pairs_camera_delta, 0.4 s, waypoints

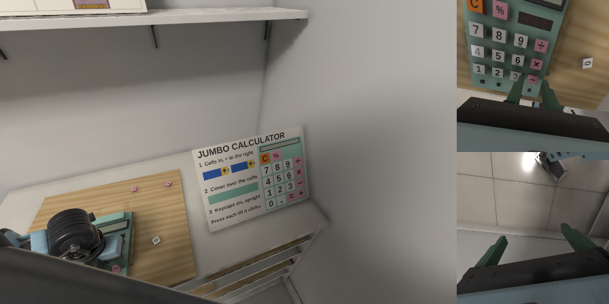R 333 845 543, 0 75 66, -64 -51 58, 110. L -325 322 517, 1 75 66, 95 -20 22, 34. Base. Head 12 41. Camera 1439, 0 -76 -66

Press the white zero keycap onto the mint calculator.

R: position x=+0 y=+0 z=+0 | L: position x=+28 y=-22 z=+19 rotation rx=+0.0 ry=+16.4 rz=+14.2 grip=+4 | base forward=+0 left=+0 turn_left=+0.0
